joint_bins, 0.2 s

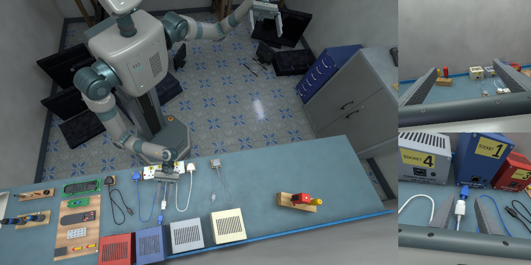R joints 1 9 -16 114 -49 -90 -127, 538 -385 66, 47 -74 -48, -78 -60 17, 46. L joints 0 55 56 112 -55 80 -24, 437 488 549, 63 -77 -7, -76 -64 11, 128. Torso joints 824. Base. Camera 718 -341 1150, -26 33 -91, 75 66 3

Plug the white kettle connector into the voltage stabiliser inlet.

126 128 127 119 127 135 137 92 128 128 128 128 128 128 128 255 128 128 128 128
